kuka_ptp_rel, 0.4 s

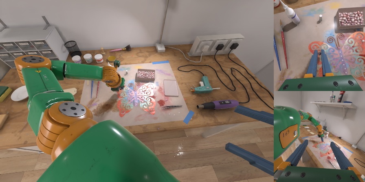R joints 30 43 7 117 -53 89 -39, 284 -78 323, -6 97 -23, 99 8 7, 80. L joints 44 88 -71 124 -133 64 85, 333 352 42, 34 23 -91, 58 -81 1, 11. Torso joints 739. Camera 107 46 546, 44 35 -83, 63 -78 0

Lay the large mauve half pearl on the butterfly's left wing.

L: PTP_REL {A1 -2.83, A2 1.47, A3 -2.12, A4 -3.37, A5 -2.05, A6 -6.19, A7 0.39}
L: GRIP(10.0)
